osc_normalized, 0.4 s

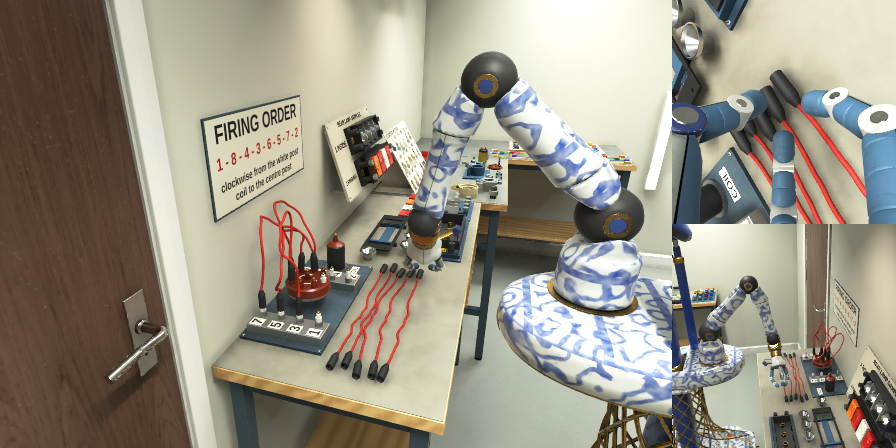R 423 -198 74, 8 -67 -74, -11 73 -67, 30, tips 0 -23 147, 20 12 147, -20 11 147. Base. Camera 271 894 623, 32 -87 -37, -94 -34 -3

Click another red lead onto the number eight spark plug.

[0.008, -0.047, -0.028, 0.030, 0.007, 0.001, 0.58, 0.000, 0.000, 0.000, 0.000, 0.000, 0.000, 0.000, 0.000, 0.000, 0.000, 0.000, 0.000]
